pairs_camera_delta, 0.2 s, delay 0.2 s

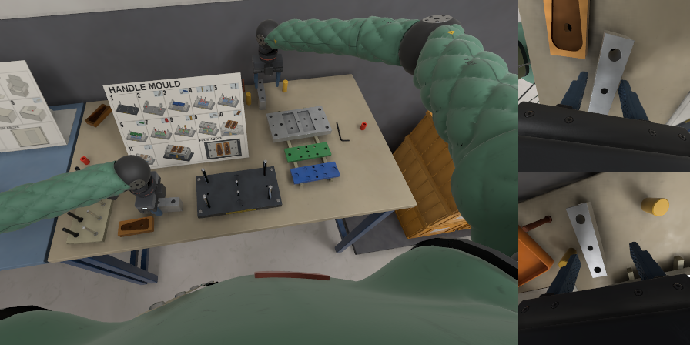R 33 -362 1038, -1 49 87, 99 -9 6, 75. L -322 103 824, 0 50 87, -8 -87 49, 48. Base. Head -9 60. Camera 1655, 0 -50 -87

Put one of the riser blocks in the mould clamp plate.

R: position x=+0 y=+0 z=+0 | L: position x=+0 y=+0 z=+0 rotation rx=-0.1 ry=-0.3 rz=+0.2 grip=-28 | base forward=+0 left=+0 turn_left=+0.0 | head pan=+0.1 tilt=+0.0
